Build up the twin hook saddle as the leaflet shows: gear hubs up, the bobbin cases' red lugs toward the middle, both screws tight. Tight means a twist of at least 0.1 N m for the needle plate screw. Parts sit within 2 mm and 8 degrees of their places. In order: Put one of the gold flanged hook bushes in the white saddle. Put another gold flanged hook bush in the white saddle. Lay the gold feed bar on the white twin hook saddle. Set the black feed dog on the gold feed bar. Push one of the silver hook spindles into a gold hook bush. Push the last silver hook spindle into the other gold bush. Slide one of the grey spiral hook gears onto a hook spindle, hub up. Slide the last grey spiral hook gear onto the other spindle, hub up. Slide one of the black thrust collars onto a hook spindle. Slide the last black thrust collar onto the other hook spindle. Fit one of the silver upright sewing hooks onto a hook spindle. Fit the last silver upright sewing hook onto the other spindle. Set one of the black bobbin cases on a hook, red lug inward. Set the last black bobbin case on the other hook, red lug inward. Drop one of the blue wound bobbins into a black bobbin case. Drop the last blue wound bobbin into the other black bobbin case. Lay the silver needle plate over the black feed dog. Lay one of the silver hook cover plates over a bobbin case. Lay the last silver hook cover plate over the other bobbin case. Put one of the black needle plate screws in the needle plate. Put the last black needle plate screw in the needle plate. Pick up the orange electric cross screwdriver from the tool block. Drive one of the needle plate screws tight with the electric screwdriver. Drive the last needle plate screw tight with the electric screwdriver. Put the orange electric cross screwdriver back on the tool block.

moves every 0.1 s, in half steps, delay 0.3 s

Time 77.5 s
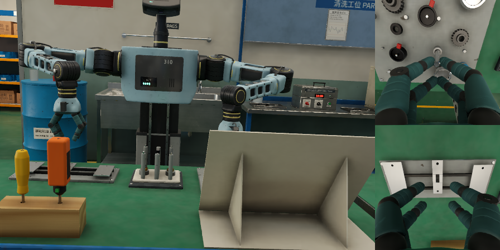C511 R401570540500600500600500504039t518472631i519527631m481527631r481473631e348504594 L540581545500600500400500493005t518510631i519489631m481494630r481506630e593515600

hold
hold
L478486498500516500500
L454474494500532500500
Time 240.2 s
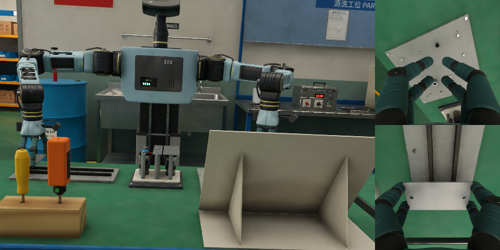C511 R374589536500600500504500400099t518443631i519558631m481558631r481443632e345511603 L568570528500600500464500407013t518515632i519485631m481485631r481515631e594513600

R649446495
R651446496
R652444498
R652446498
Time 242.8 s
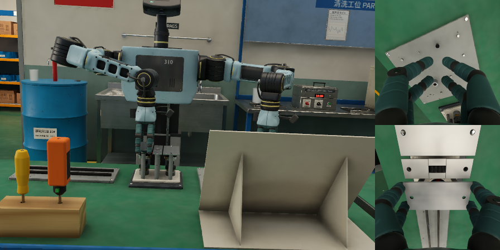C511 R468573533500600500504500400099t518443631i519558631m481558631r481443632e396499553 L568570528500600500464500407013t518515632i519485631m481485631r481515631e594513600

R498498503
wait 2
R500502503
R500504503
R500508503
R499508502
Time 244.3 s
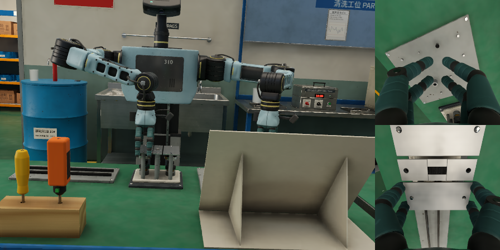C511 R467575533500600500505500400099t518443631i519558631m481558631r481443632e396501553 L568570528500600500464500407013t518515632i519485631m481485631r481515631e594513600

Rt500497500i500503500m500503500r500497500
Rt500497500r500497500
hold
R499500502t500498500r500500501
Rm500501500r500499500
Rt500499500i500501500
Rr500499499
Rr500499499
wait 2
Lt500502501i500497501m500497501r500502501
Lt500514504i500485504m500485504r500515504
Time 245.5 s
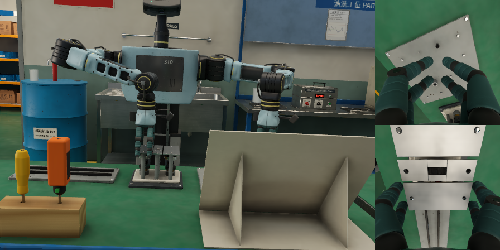C511 R468575533500600500504500400109t518438631i519563631m481563631r481438631e396501553 L568570528500600500464500407013t518515632i519485631m481485631r481515631e594513600

Lt500528504i500468504m500472504r500532504
Lt500541500i500464502m500458501r500536502
Lt500536497i500465498m500463499r500534498
Lt500524496i500476496m500472496r500524496
Lt500512497i500483496m500485496r500517496
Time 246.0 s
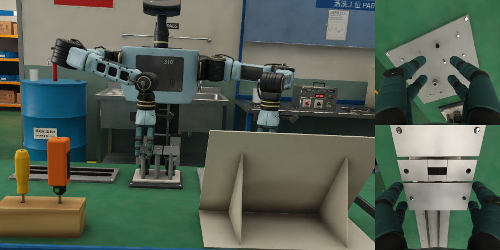C511 R468575533500600500504500400109t518438631i519563631m481563631r481438631e396501553 L568570528500600500464500407063t518541636i519461636m481462636r481539636e594513600

Lt500505498i500490497r500510497
hold
R496488502 Lt500489499i500510499m500511499r500491499
R496466502
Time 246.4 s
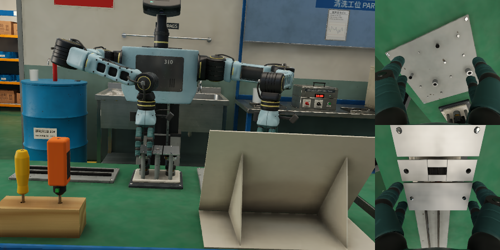C511 R468575533500600500504500400109t518438631i519563631m481563631r481438631e396501553 L568570528500600500464500407111t518564632i519438632m481436632r481562633e594513600

R485448503498490499500 Lt500489500i500511500m500511500r500489500
R462438506500474500500 Lt500489499i500510499m500510499r500490499
R433442508500454500500e437474524 Lt500488497i500511499m500511499r500489499
R403456510500434500500e413482536 Lt500488493i500511496m500511496r500489497
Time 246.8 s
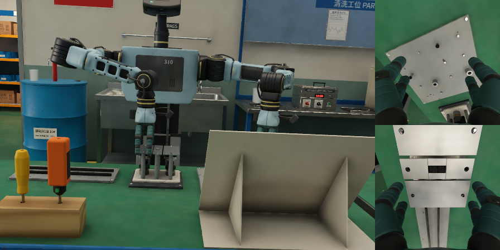C511 R467572533500600500505500400109t518438631i519563631m481563631r481438631e396500553 L568570528500600500464500407095t518555631i519444632m481444631r481556632e594513600

R382470511500418500500e399490548 Lt500484484i500512488m500512488r500488488
R370478512502412501500 Lt500485483i500517482m500517482r500483482
R366480512502408501500 Lt500488487i500515484m500515484r500485484
R365482513500408503500 Lt500491492i500511488m500511488r500489488
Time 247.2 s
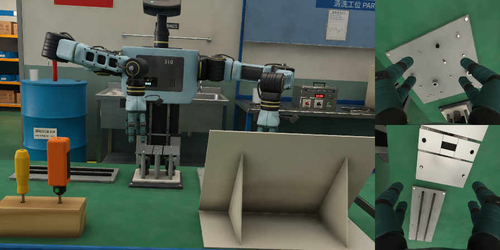C511 R457564533501600499531499405109t518438631i519563631m481563631r481438631e386496557 L568570528500600500464500407069t518541627i519456629m481456629r481544630e594513600

R366482514500408503500 L499510502t500491496i500509492m500509492r500491492
R366482514500408503500 L499528502t500491498i500508496m500508496r500492495
R369480514502408501500 L499556502t500493499i500509498m500510498r500491497
R370482512500410503500 L500580500t500495500i500507499r500491499
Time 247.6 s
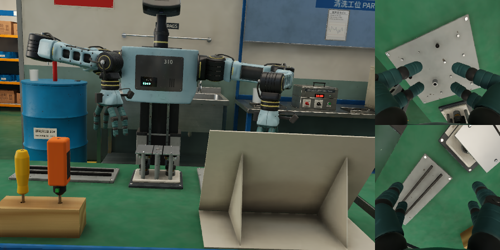C511 R435560535501600499574499433109t518438631i519563631m481563631r481438631e368497567 L568570528500600500464500407037t518525611i519473612m481472612r481528613e594513600

R385484511500420503500 L500588500t500496500i500506500r500495500
R406488510500434503500 L499580502t500499500i500503500
R433490508500454503500 L500558503t500498498i500503498m500503498r500498498
L500532503t500499500i500501500m500501500r500499500
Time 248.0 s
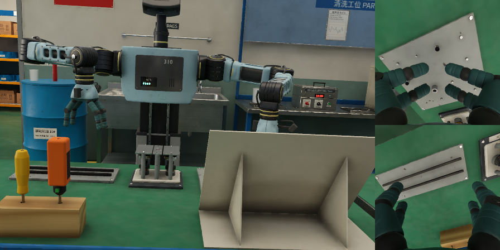C511 R414557537501600499598498478109t518438631i519563631m481563631r481438631e354500583 L568579528500600500464500407019t518517609i519481609m481482609r481518609e593515600

Lt500498499i500503498m500503498r500497498
R496500502 Lt500497499i500505498m500504498r500495498
Lm500504498
R499500502502500501500 Lt500501501i500499501m500500501r500500501
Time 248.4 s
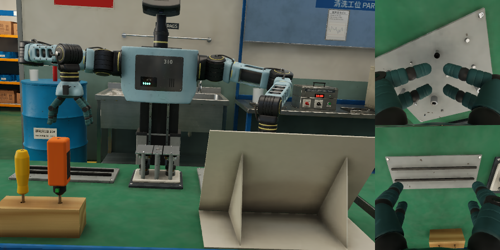C511 R403556538501600499600499504109t518438631i519563631m481563631r481438631e349503592 L568589528500600500464500407014t518515609i519485609m481484608r481516608e592518599

Li500498502
Lm500498502
L499502502
L500512503
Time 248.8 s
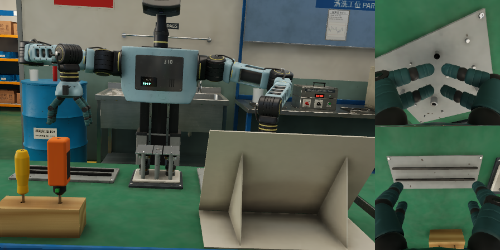C511 R403556538500600500600500504109t518438631i519563631m481563631r481438631e349503592 L568589528500600500464500407010t518513608i519487607m481487607r481513607e592518599

L500526503
L502536504
L500540503
L500536503
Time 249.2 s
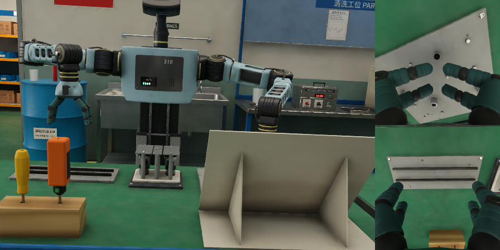C511 R403556538500600500600500504109t518438631i519563631m481563631r481438631e349503592 L568591528500600500464500407013t518515609i519486609m481486609r481514609e592519598

L500528503
L500516503
hold
hold
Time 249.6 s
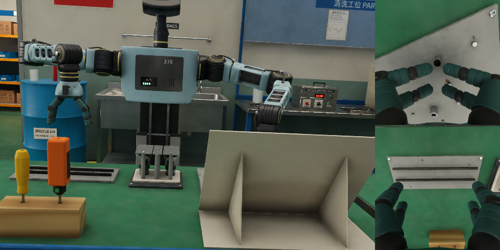C511 R403556538500600500600500504109t518438631i519563631m481563631r481438631e349503592 L568596528500600500464500407013t518515609i519486609m481486609r481514609e592520598

hold
Lt500495500i500505500m500505500r500495500
hold
Lt500495500i500505500m500505500
Lt500495500i500505500m500505500r500495500
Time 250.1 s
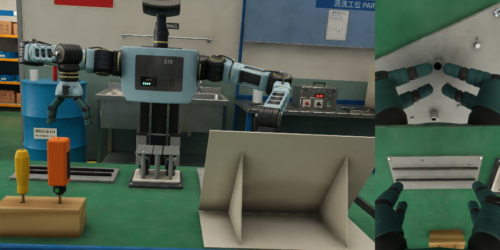C511 R403556538500600500600500504109t518438631i519563631m481563631r481438631e349503592 L568598528500600500464500407013t518515609i519486609m481486609r481514609e592521598

Lt501500500i500499500m500505500r500495500
Lt500501500i500499500
Lt500499499i500502498m500501499r500500499
Li500503499
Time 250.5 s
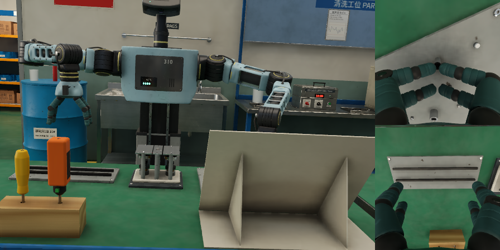C511 R403556538500600500600500504109t518438631i519563631m481563631r481438631e349503592 L568598528500600500464500407002t518509609i519491609m481492609r481508609e592521598

hold
L500494503
L500488503
L499480502
L499472502
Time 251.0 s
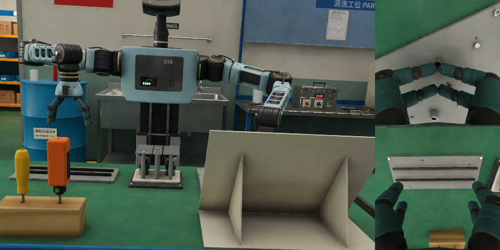C511 R403556538500600500600500504109t518438631i519563631m481563631r481438631e349503592 L568598528500600500464500407001t518509609i519491609m481493608r481508608e592521598

L500466503
L500464503
L500472500
hold
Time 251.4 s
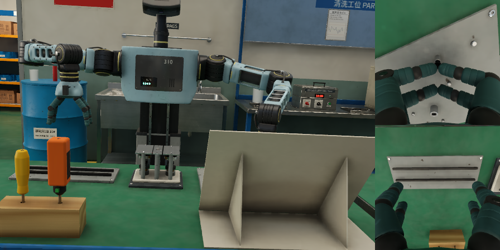C511 R403556537500600500600500504109t518438631i519563631m481563631r481438631e349503592 L568595528500600500464500407001t518509609i519492609m481493608r481508608e592520598

hold
hold
hold
L478490503
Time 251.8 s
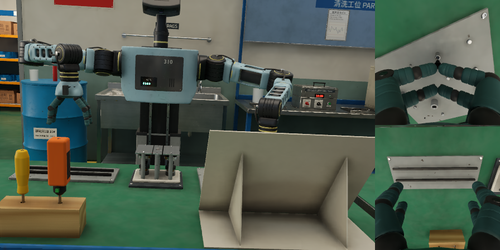C511 R403556538500600500600500504109t518438631i519563631m481563631r481438631e349503592 L568590528500600500464500407001t518509609i519492609m481493608r481508608e592519599

L453480501
L426468500
L409460499e484494465
L400456498
L397454498
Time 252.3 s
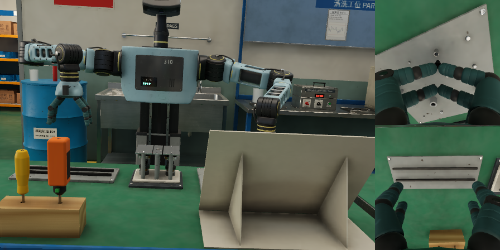C511 R403556538500600500600500504109t518438631i519563631m481563631r481438631e349503592 L564589528500600500464500407001t518509609i519492609m481493608r481508608e592519597

L394456498502502501500
L394454498
L394456498
L397456498
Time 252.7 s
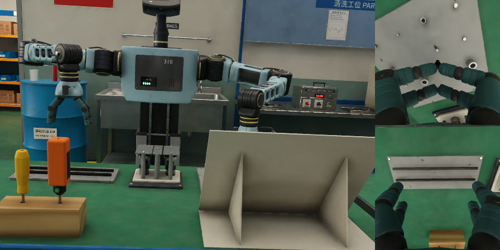C511 R403556538500600500600500504109t518438631i519563631m481563631r481438631e349503592 L550583527501600500464500407001t518509609i519492609m481493608r481508608e589518592

L397456498
L397456498
L394460498499502502500
L393466500e436492439
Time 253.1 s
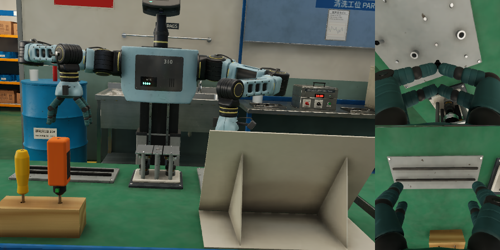C511 R403556538500600500600500504109t518438631i519563631m481563631r481438631e349503592 L533576526500600500463501407001t518509609i519492609m481493608r481508608e584518583

L390476497e430490440
Re500496500 L389484499
L389492499
L389494499500502500500
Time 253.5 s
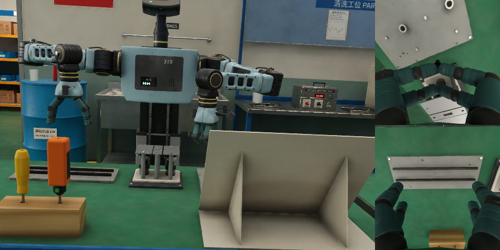C511 R403556538500600500600500504109t518438631i519563631m481563631r481438631e349503592 L513568525500600500462500407001t518509609i519492609m481493608r481508608e572517571

L389496499
L389496499
L396496499
L409500499
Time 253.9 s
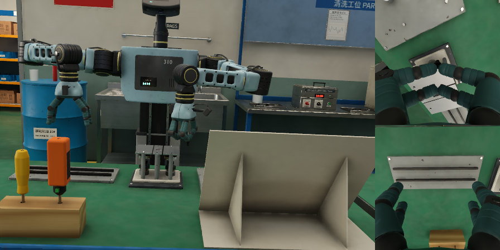C511 R403556538500600500600500504109t518438631i519563631m481563631r481438631e349502592 L497567525500600501462501407001t518509609i519492609m481493608r481508608e562516564

L437514499
L466526501
L489524501
L499514502
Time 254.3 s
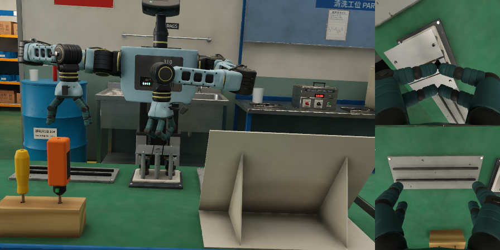C511 R403556537500600500600500504109t518438631i519563631m481563631r481438631e349502592 L479567524501600501462501408001t518509609i519492609m481493608r481508608e547516558

hold
hold
hold
hold
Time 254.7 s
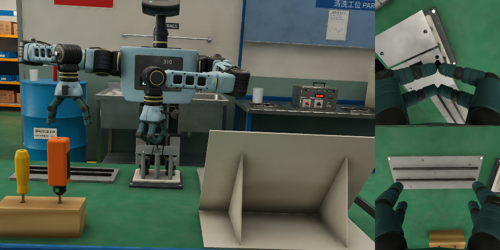C511 R403556537500600500600500504109t518438631i519563631m481563631r481438631e349502592 L475570524500600501462501408001t518509609i519492609m481493608r481508608e543518558

hold
L505500504
L506500502
hold
hold
